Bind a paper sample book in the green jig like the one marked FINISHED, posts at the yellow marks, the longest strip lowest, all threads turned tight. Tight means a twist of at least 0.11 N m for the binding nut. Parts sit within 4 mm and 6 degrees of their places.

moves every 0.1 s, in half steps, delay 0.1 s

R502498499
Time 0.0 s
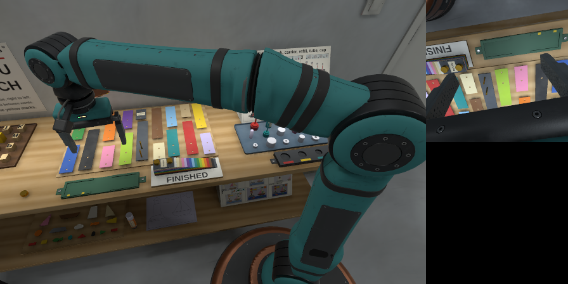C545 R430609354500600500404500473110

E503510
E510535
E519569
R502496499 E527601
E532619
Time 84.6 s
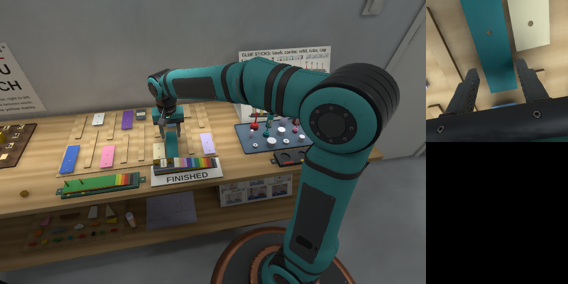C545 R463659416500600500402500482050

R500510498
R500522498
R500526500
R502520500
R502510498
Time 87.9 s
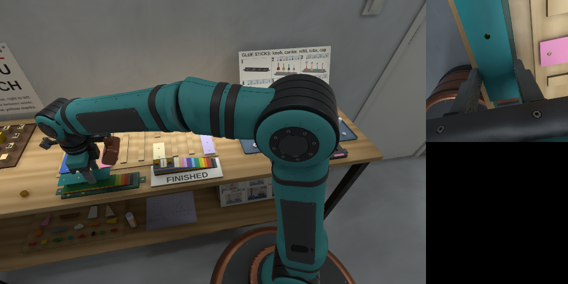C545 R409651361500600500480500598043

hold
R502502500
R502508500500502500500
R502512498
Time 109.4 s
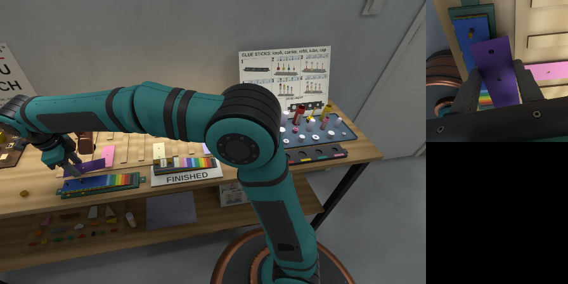C545 R395649363517598507470499596043

R495508472
R500502492498504500500
hold
hold
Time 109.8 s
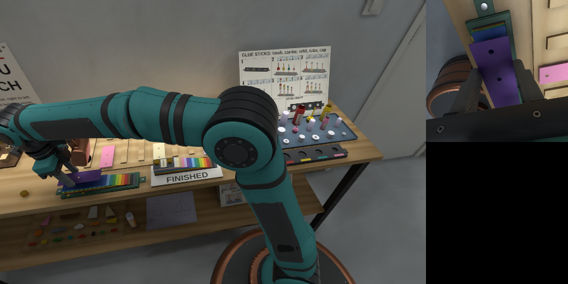C545 R394651358517598504480500598043

R502500498
R500504498
R500508498
R500512498
R502518498
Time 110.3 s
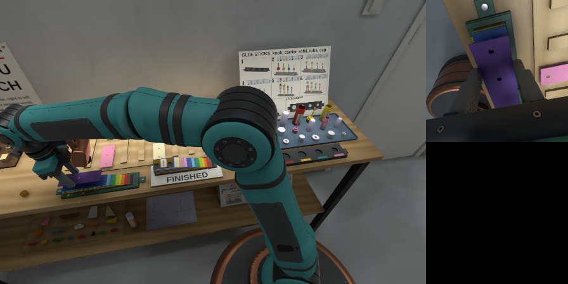C545 R394652358517598504480500598043

R502522498
R502522500
R502518500
hold
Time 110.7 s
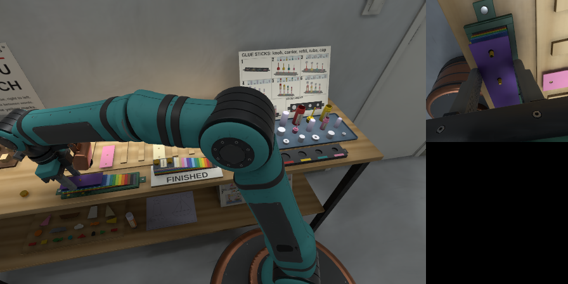C545 R394656358517598504480500598043

R502502498500500500510
R502498498500500500508
hold
hold
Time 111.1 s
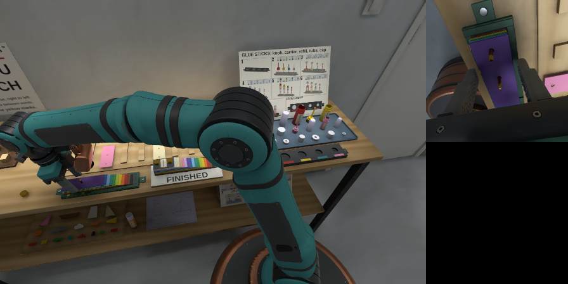C545 R394658358517598504480500598051

R502496498
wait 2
R502476498
R508458502500498502500
R538446516500486502500
R575450534499470504503
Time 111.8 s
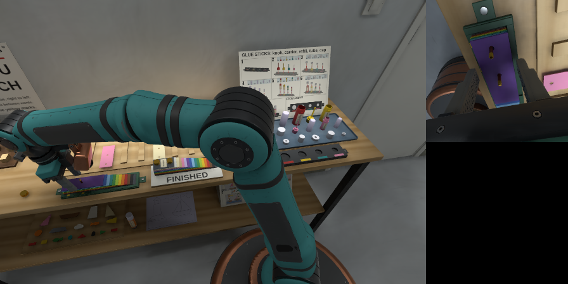C545 R394655358517598504480500598051

R610462549499454506500
R627472558498446506500
R636482561498444506500
R637488562498442505500
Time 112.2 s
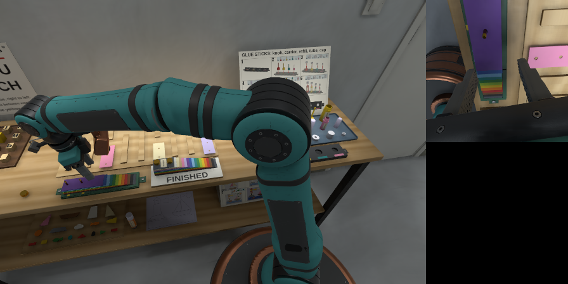C545 R409648365513599506459500591054

R639492564497442505500
R639492562497442505500
R637494563497442503500
R638496561497442503500
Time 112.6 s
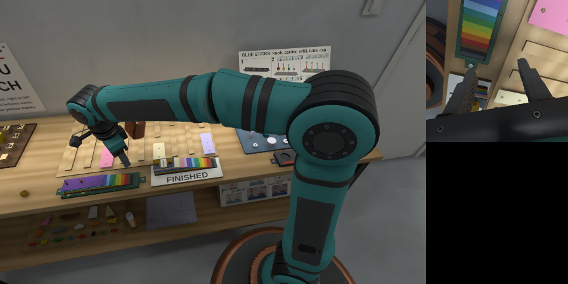C545 R432647376507599507430500572054

R637498563497442503500
R639498562495442504500
R639500564495442503500
R638504564494442501500
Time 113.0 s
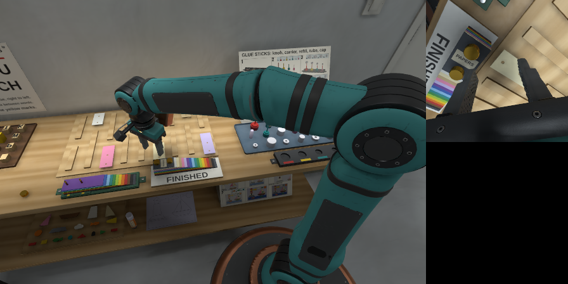C545 R456647387503600506410500544054

R638510563496444500500
R637518563496444499500
R632530559496446501500
R623544556496448498500
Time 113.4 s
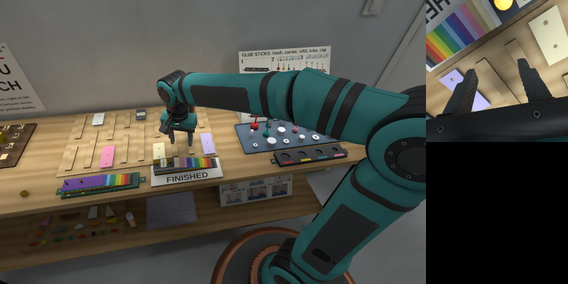C545 R479649398500600503401500511054

R601550547496458498500
R578546536498468498500
R546528519498480500500
R523512508
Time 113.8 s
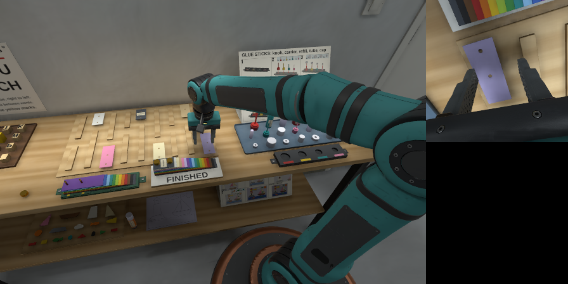C545 R497657407499600500401500485054

hold
R502498500502500498500
hold
hold
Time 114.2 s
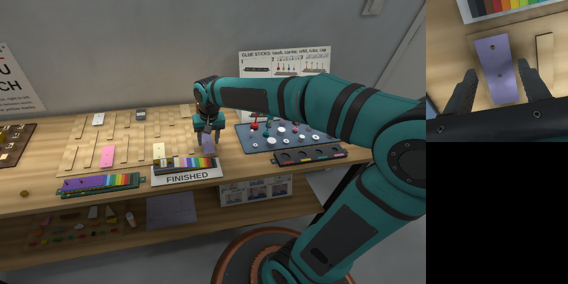C545 R500659408500600500402500480054

R500510500
R500522500
R500526500
R500522500
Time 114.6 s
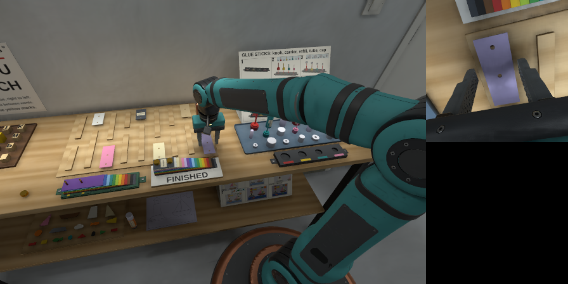C545 R500660408500600500402500480054

hold
R502504500500500500486
R502500498
hold
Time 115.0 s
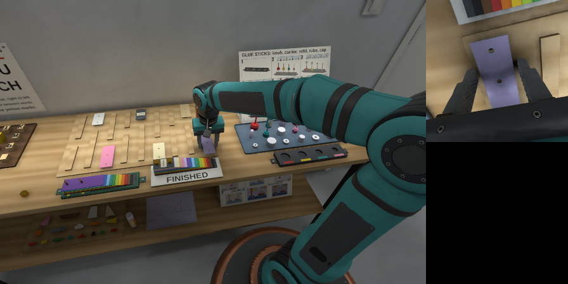C545 R500663408500600500402500480046

R500498498
hold
R500498498500500500495
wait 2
R502476498
R500452498
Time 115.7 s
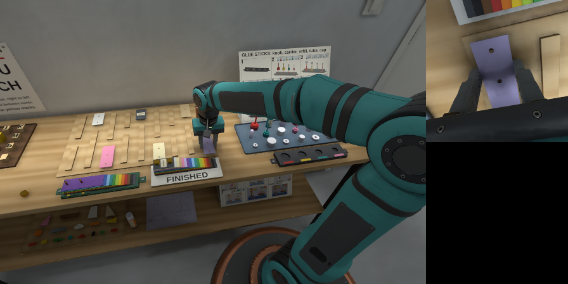C545 R500663408500600500402500480043

R493422494500504500500
R480412488500510500500
R442426472500526500500
R405454454500542500500
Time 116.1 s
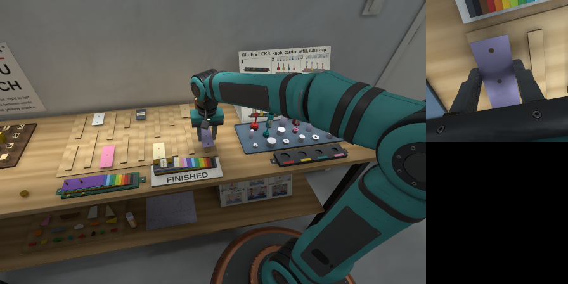C545 R498651407500600501401500484043

R371482439500554500500
R359494432500558502500
R357498430498560502500
R356498430498562502500
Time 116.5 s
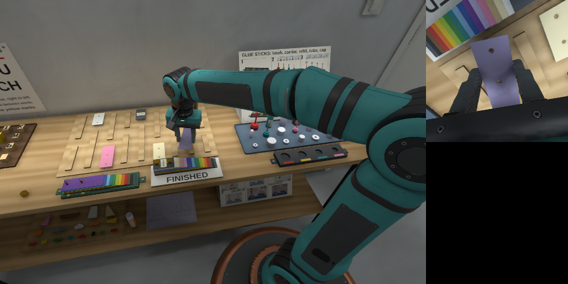C545 R477647397501600501401501514043

R356500429498562502500
R355500429499562502500
R355498430499562503500
R355498429499562503500
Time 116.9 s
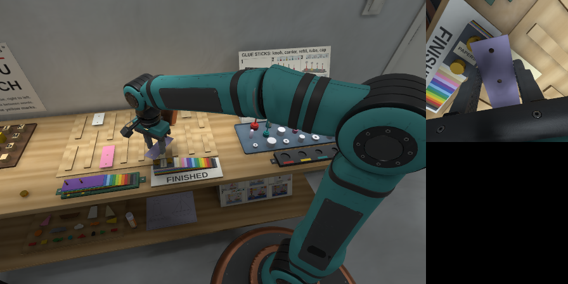C545 R452647386501600501413500549043

R355500430498562501500
R356502428498562501500
R356502431499562501500
R357504431500560503500
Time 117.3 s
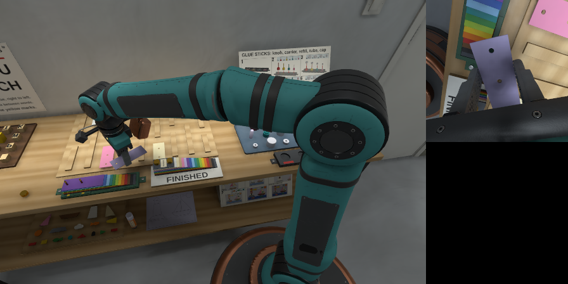C545 R427648374501600500436500577043

R358508432499560502500
R363514433499558502500
R381518443499552502500
R406516455499540502500
